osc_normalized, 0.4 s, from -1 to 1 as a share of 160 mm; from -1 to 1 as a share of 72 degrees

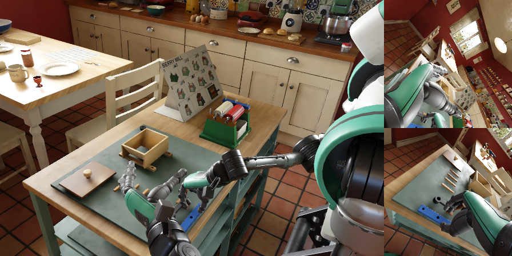R 404 108 71, -1 -1 -100, 100 0 -1, 30, tips 15 24 124, 24 69 126, 7 69 126, -10 40 66, -21 39 59. L 410 279 322, 31 -95 8, -95 -30 12, 96, tips 15 12 123, 21 -106 124, 4 -106 125, -13 -107 122, -28 -104 102. Base. Camera 101 672 738, 43 -74 -52, -85 -53 5

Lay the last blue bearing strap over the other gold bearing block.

[0.004, 0.010, -0.069, 0.000, 0.000, 0.000, 0.37, 0.000, 0.000, 0.000, 0.000, 0.000, 0.000, 0.000, 0.000, 0.000, 0.000, 0.000, 0.000, 0.000, 0.000, 0.000, 0.000, 0.000, 0.000, 0.000, 0.000, 0.000, -1.00, 0.000, 0.000, 0.000, 0.000, 0.000, 0.000, 0.000, 0.000, 0.000, 0.000, 0.000, 0.000, 0.000, 0.000, 0.000, 0.000, 0.000, 0.000]
